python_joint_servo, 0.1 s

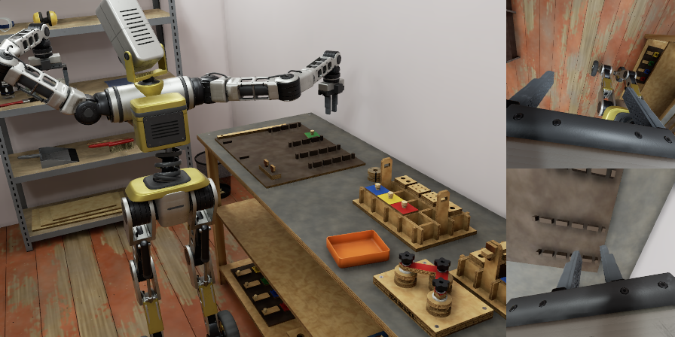R joints 87 132 -79 73 -91 99 -81, -6 -710 1039, -1 1 -100, 38 -93 -1, 30. L joints -1 127 27 110 134 -97 32, 319 315 1220, 0 0 -100, 0 -100 0, 110. Torso joints 439. Base. Camera -1783 360 1713, 85 -34 -41, -40 -92 -6
right.servo_j([1.527, 2.302, -1.386, 1.268, -1.590, 1.732, -1.418])
right.gripper.move(0.030)
left.servo_j([-0.015, 2.219, 0.471, 1.914, 2.334, -1.695, 0.561])
left.gripper.move(0.110)
torso.move(0.439)
base.move(0.000, 0.000, 0.000)

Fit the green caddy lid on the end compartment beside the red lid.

right.servo_j([1.537, 2.267, -1.417, 1.277, -1.588, 1.707, -1.313])
right.gripper.move(0.036)
left.servo_j([-0.016, 2.220, 0.472, 1.914, 2.334, -1.695, 0.561])
